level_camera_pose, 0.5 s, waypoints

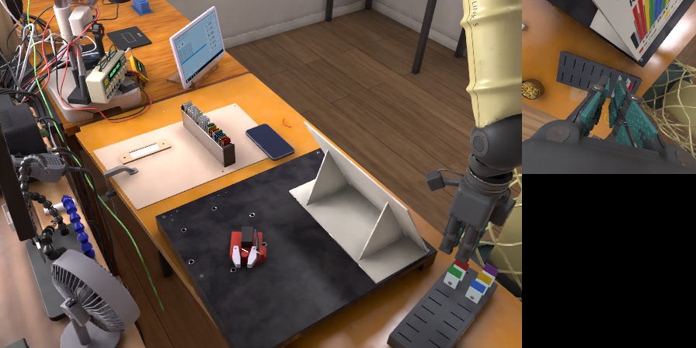R 338 652 540, -1 100 -1, 68 1 74, 12. Base. Camera 824, 0 67 74, 100 1 0
R585663385499600499568501574012 B500500500

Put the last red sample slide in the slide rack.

R596676394500600500570500571012
